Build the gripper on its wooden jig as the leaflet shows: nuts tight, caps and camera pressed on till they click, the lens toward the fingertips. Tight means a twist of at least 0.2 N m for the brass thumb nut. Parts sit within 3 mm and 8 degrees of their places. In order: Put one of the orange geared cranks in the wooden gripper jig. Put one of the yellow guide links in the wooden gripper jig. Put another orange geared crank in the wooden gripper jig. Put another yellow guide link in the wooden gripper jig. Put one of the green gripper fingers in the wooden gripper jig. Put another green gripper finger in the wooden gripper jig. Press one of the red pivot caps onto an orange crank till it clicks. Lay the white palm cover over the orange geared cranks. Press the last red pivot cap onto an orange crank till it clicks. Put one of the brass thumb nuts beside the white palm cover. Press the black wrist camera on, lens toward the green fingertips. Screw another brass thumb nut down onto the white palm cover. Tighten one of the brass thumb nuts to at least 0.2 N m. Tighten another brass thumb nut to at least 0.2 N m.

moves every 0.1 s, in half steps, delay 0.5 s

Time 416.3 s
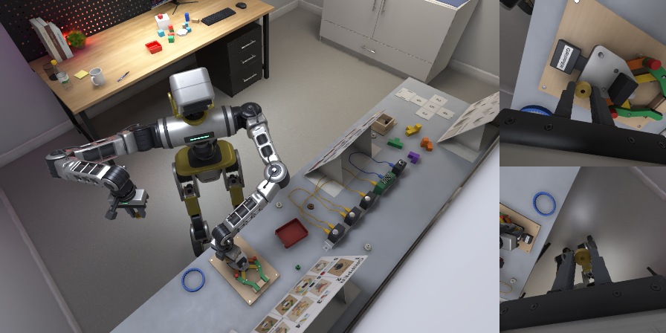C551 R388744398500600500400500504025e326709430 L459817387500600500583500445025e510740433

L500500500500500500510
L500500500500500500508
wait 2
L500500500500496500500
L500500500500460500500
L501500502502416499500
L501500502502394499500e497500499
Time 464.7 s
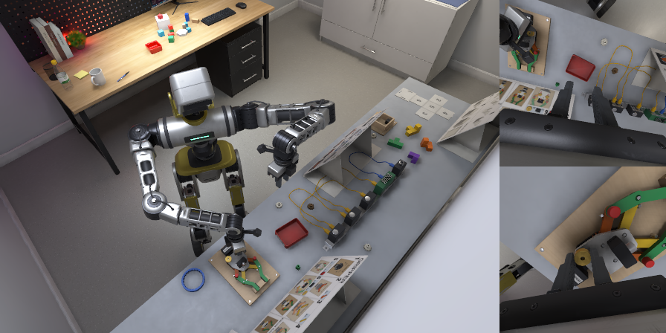C551 R469818396500600500496500400025e400747409 L514744428500600500570500572031e556711483

R499500498500614500500
R499500498500614500500
R499500498500614500500
R499500498502614499500
R499500498502614499500
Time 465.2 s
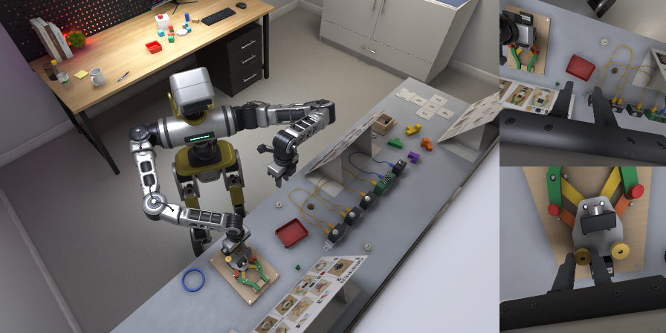C551 R469818396500600500416500445025e400749409 L514744428500600500570500572031e556711483

R499500498500614500500
R499500498500612500500
R499500498500610500500
R499500498500576500500
R499500498500532500500
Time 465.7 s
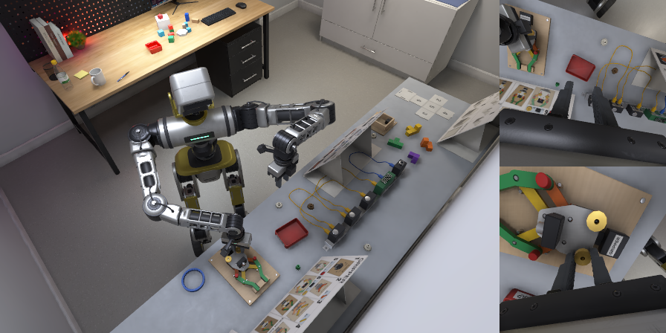C551 R469818396500600500417500555025e399751410 L514744428500600500570500572031e556711483

hold
hold
R499500498500500500510
R499500498500500500508
R500500500500496500500
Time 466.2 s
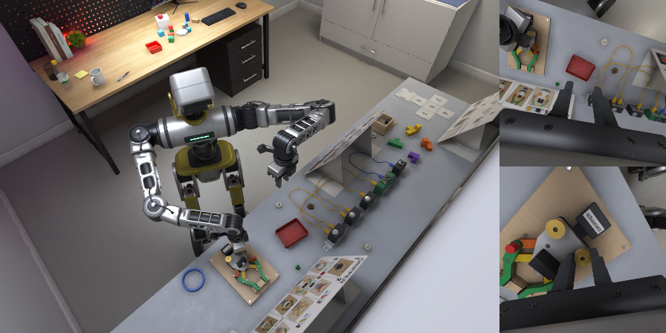C551 R469818396500600500477500597025e399753410 L514744428500600500570500572031e556711483

R501500502500460500500
R501500502500416500500
R501500502500392500500
R500500500500388500500
R500500500500388500500
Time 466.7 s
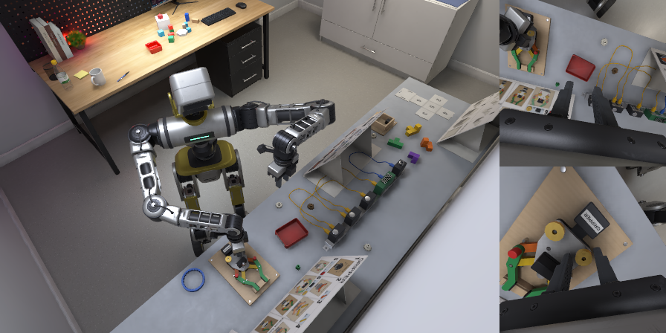C551 R469818396500600500478500598033e399753410 L514744428500600500570500572031e556711483

R500500500500386500500
R500500500500386500500
R500498500500386500500
R502498499499386498500
R501500502499386498500
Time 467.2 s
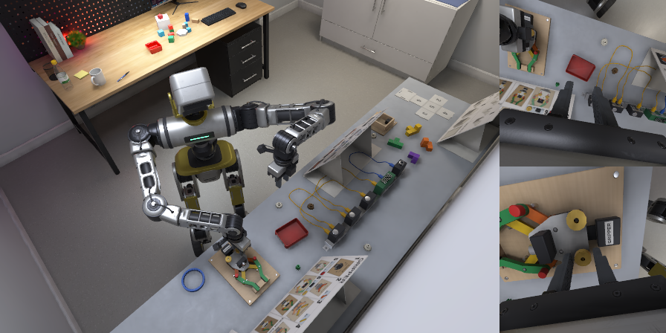C551 R469818396500600500409500541033e399751409 L514744428500600500570500572031e556711483

R500502500500386500500
R500500500500388500500
R500500500500388500500
R500500500500386500500
R500500500500386500500
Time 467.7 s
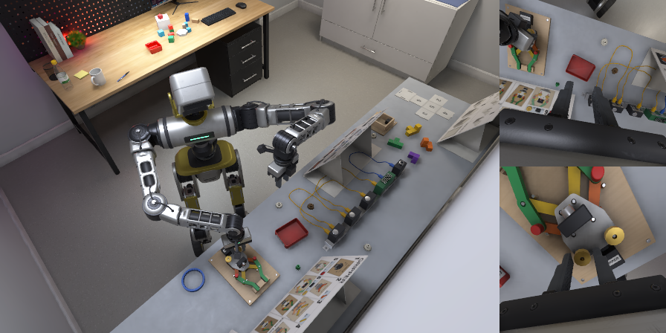C551 R469818396500600500420500441033e400748409 L514744428500600500570500572031e556711483

R500500500499386498500
R500500500500386500500
R500500500500386500500
R500498500500386500500
R500500500500388500500
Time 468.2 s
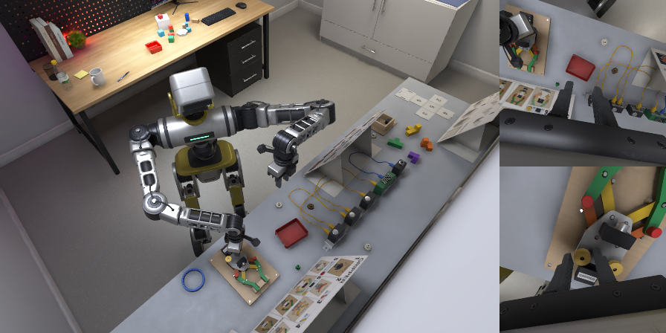C551 R469818396500600500501500400033e400746409 L514744428500600500570500572031e556711483

R500500500500388500500
R500500500500386500500
R500500500500386500500
R500500500500386500500
R500500500500386500500
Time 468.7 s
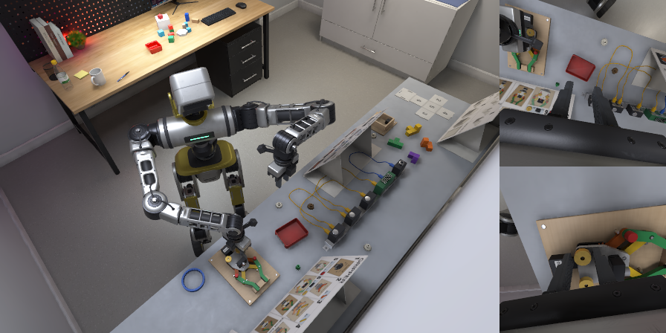C551 R469818396500600500588500452033e400745408 L514744428500600500570500572031e556711483

R500500500500390500500
R500500500500424500500
hold
R500500500500494500500
hold
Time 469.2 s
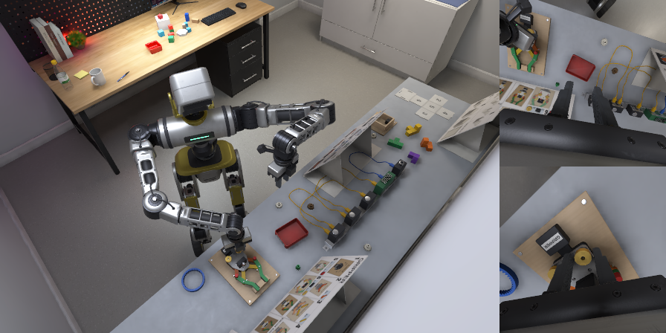C551 R469818396500600500579500562033e401744408 L514744428500600500570500572031e556711483

hold
R500500500500502500467
hold
hold
hold
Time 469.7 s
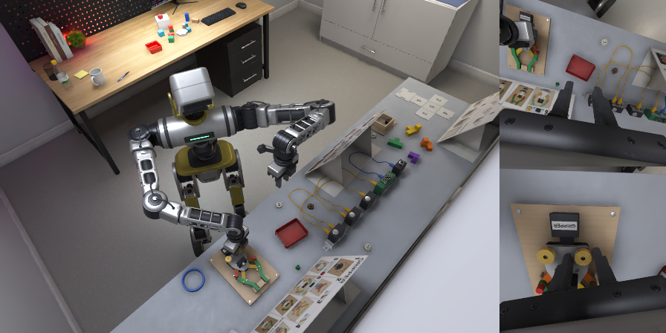C551 R469818396500600500553500585033e401744408 L514744428500600500570500572031e556711483

R499500498500502500500
R499500498500536500500
R499500498500582500500
R499500498500608500500
R499500498500612500500
R499500498500614500500
R499500498500614500500
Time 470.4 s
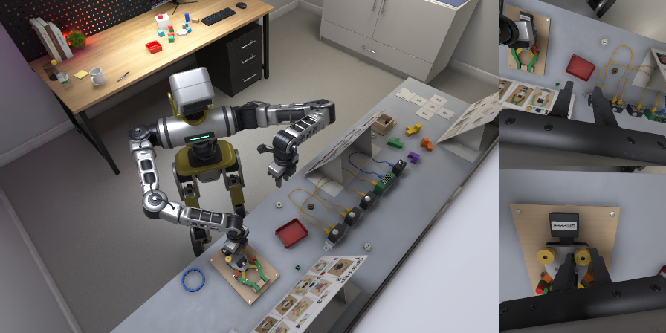C551 R469818396500600500557500582025e401744408 L514744428500600500570500572031e556711483

R499500498500614500500
R499500498500614500500
R499500498500614500500
R499500498500614500500
R499500498500614500500
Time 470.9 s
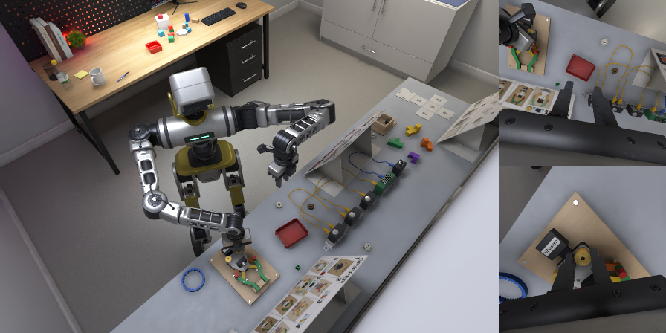C551 R469818396500600500599500487025e400745408 L514744428500600500570500572031e556711483

R499500498500614500500
R499500498502614499500
R499500498502614499500
R499500498500614500500
R499500498500614500500
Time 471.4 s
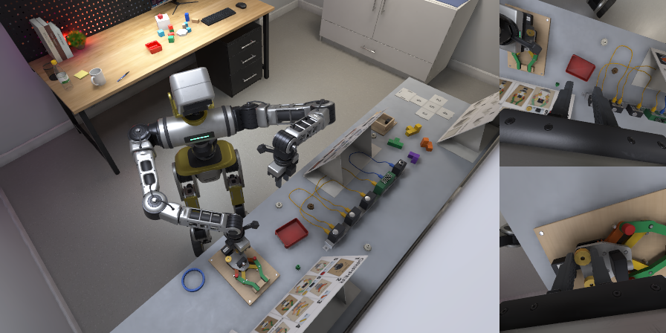C551 R469818396500600500547500412025e400746409 L514744428500600500570500572031e556711483

R499500498500614500500
R499500498500614500500
R499500498502614499500
R499500498502614499500
R499500498500614500500
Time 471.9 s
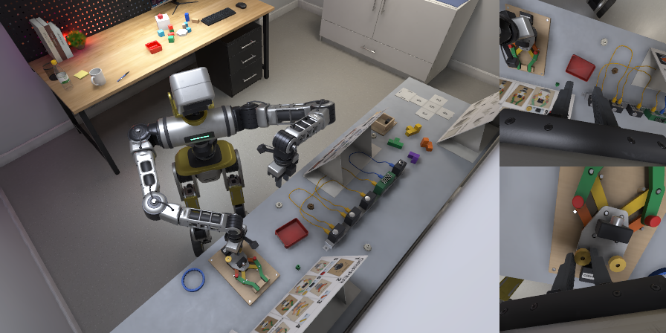C551 R469818396500600500438500422025e400748409 L514744428500600500570500572031e556711483

R499500498500614500500
R499500498500614500500
R499500498500614500500
R499500498500614500500e498502501
R499500498500610500500
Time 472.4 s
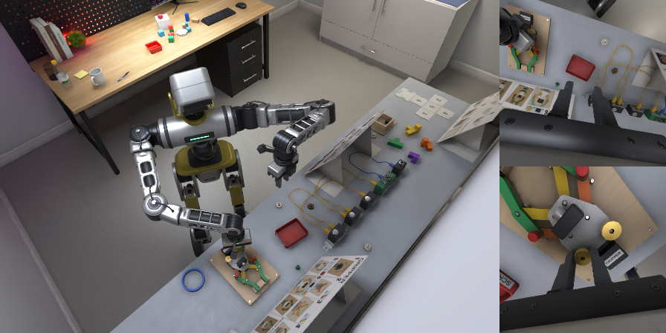C551 R469818396500600500401500516025e400750409 L514744428500600500570500572031e556711483

R499500498500576500500
R499500498500532500500
hold
hold
R499500498500498500510
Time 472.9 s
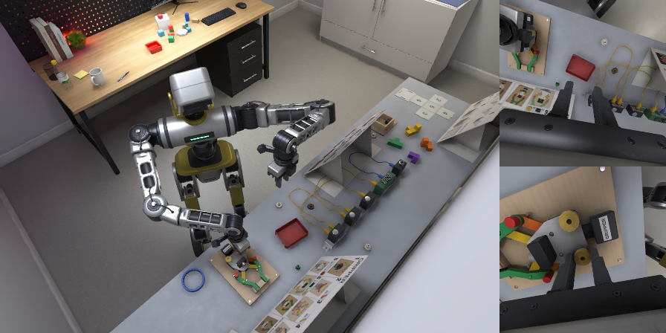C551 R469818396500600500465500594025e399752410 L514744428500600500570500572031e556711483

R499500498500498500508
hold
R501500502500500500500
R501500502500482500500
R500500500500440500500
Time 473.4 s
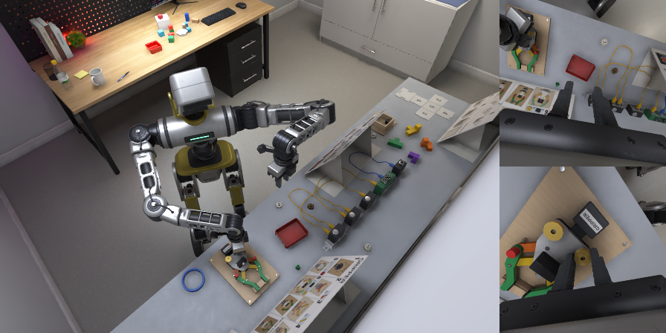C551 R469818396500600500479500598035e399752410 L514744428500600500570500572031e556711483

R500500500500404500500
R500500500500388500500
R501500502500386500500
R500500500500386500500
R500500500500386500500
